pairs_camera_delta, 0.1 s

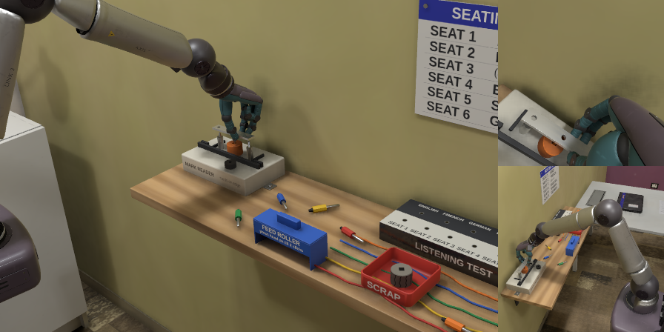R -19 -75 1476, 8 89 45, 70 -37 61, 15, tips 15 31 124, 24 61 125, 6 61 125, -10 43 56, -22 42 51. Base. Camera 701, -8 -89 -45

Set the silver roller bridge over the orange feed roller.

position x=+1 y=+5 z=+3 rotation rx=+0.6 ry=-0.8 rz=+0.3 grip=-15 thumb thumb_x=+2 thumb_y=+18 thumb_z=-6 index index_x=-2 index_y=-10 index_z=-4 middle middle_x=-1 middle_y=-9 middle_z=-4 ring ring_x=+0 ring_y=+0 ring_z=+0 little little_x=+1 little_y=-1 little_z=+1 | base forward=+0 left=+0 turn_left=+0.0
